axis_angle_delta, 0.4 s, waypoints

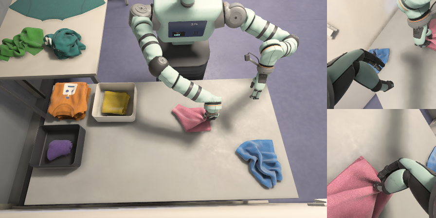R 516 96 793, 1 -47 -88, -2 88 -47, 2, tips 14 33 104, 19 47 104, 4 49 104. L 464 289 971, -9 1 -100, -99 13 9, 39, tips 12 -14 104, 18 -66 105, 3 -65 105. Base. Camera 926 -114 1797, -42 -2 -91, 2 100 -3

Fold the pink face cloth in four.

right position: 0.0 0.5 0.1; rotation: 0.46 -0.82 0.35 0.1; gripper: 1.5; thumb: -0.2 -1.0 0.1; index: -0.1 0.8 0.1; middle: 0.0 0.6 0.1
left position: 0.0 0.0 0.0; rotation: 0.68 0.73 0.00 0.1; gripper: 3.9; thumb: 0.0 0.0 0.0; index: 0.0 0.0 0.0; middle: 0.0 0.0 0.0
base: 0.0 0.0 0.0
